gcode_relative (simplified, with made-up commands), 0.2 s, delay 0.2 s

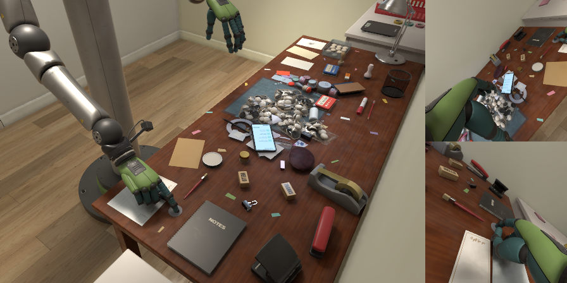R 675 -157 -9, 27 3 -96, 95 12 27, 0, tips 33 78 94, 29 111 121, 6 40 64, -10 38 59, -22 37 54. L 455 231 253, 0 0 -100, -100 0 0, 96, tips 15 12 123, 21 -106 124, 4 -106 125, -13 -107 122, -28 -104 102. Camera 1168 -361 648, -59 47 -65, 62 79 0

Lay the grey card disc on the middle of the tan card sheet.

T1 G91 G1 X-8.8 Y5.6 Z0.1
